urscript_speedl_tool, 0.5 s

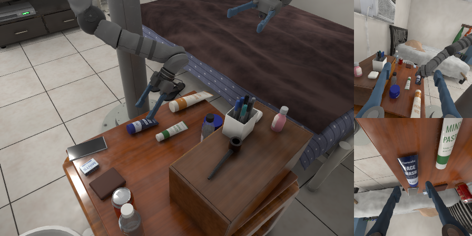R -126 719 753, -52 77 -37, 58 0 -81, 73. L 255 399 907, -74 14 -66, -67 -6 74, 124. Camera 812, 1 71 70, 100 -1 0

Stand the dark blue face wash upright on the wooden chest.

speedl(in_tool([0.012, 0.000, 0.037, 0.00, 0.00, 0.00]), a=5) # right
rq_move(105) # right
speedl(in_tool([0.000, 0.000, 0.000, 0.00, 0.00, 0.00]), a=5) # left
rq_move(0) # left
